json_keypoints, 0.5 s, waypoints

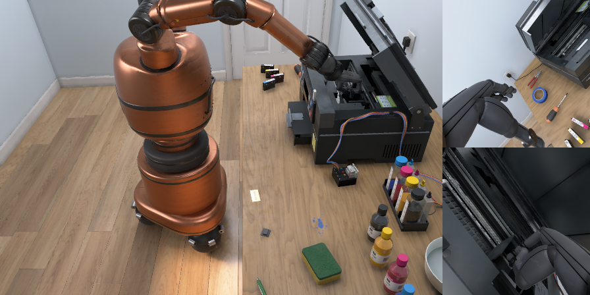R 693 -278 180, 20 1 -98, 97 10 20, 0, tips 18 37 68, 14 41 105, 5 36 62, -8 34 56. L 468 180 427, 0 0 -100, -100 0 0, 81, tips 13 10 103, 18 -89 104, 3 -89 105, -11 -90 102. Camera 352 -1403 855, -8 79 -61, 100 4 -7
{"right": {"points": [668.8, -279.4, 297.6, 682.8, -278.8, 178.0, 702.3, -276.7, 182.0], "thumb": [17.7, 36.6, 67.5], "index": [14.4, 40.7, 104.8], "middle": [4.8, 36.4, 62.2], "ring": [-8.4, 34.0, 55.9]}, "left": {"points": [468.2, 180.3, 546.7, 417.9, 180.3, 426.7, 518.5, 180.3, 426.7], "thumb": [12.6, 10.3, 103.3], "index": [17.7, -89.0, 104.3], "middle": [3.4, -89.5, 105.3], "ring": [-10.6, -90.1, 102.1]}}

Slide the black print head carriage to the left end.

{"right": {"points": [668.7, -213.4, 296.0, 682.7, -212.7, 176.5, 702.2, -210.6, 180.4], "thumb": [17.7, 36.6, 67.3], "index": [14.4, 40.0, 104.5], "middle": [4.8, 36.4, 62.1], "ring": [-8.4, 34.0, 55.8]}, "left": {"points": [468.1, 180.4, 546.8, 417.8, 180.4, 426.8, 518.4, 180.4, 426.8]}}
